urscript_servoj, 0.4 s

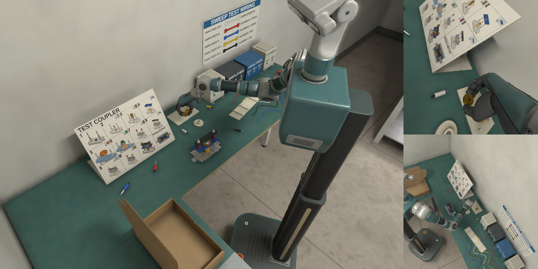R joints 18 35 -14 74 44 -51 -13, 585 -320 82, 0 0 -100, 98 22 0, 22, tips 15 28 124, 23 65 125, 6 65 125, -10 42 56, -22 42 51. Torso joints 874. Base. Camera 167 746 1113, 20 -66 -72, -96 -29 0
servoj([0.3147, 0.6026, -0.2459, 1.2959, 0.7739, -0.8897, -0.2324])
rq_move(197)
set_thumb([0.015, 0.028, 0.124])
set_index([0.023, 0.065, 0.125])
set_middle([0.006, 0.065, 0.125])
set_ring([-0.010, 0.042, 0.056])
set_little([-0.022, 0.042, 0.051])
set_torso([0.874])
set_base([0.000, 0.000, 0.0000])

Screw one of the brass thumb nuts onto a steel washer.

servoj([0.3351, 0.6735, -0.2902, 1.3426, 1.0450, -0.9811, -0.5605])
rq_move(237)
set_thumb([0.016, 0.039, 0.121])
set_index([0.023, 0.060, 0.124])
set_middle([0.006, 0.059, 0.123])
set_ring([-0.010, 0.042, 0.057])
set_little([-0.021, 0.041, 0.052])
set_base([0.000, 0.000, 0.0003])
